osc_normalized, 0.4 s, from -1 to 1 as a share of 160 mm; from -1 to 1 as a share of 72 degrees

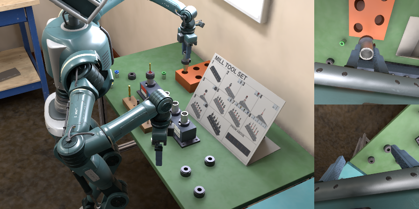R 261 -450 1030, 0 0 -100, 29 96 -1, 110. L 532 187 1005, 0 2 -100, 20 -98 -2, 30. Base. Camera 35 -1441 2014, 17 77 -61, 98 -21 0

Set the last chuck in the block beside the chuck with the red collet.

[0.000, 0.000, 0.000, 0.000, 0.000, 0.000, -1.00, -0.283, -0.222, 0.039, 0.001, -0.004, 0.218, 0.68, 0.000, 0.000, 0.000]
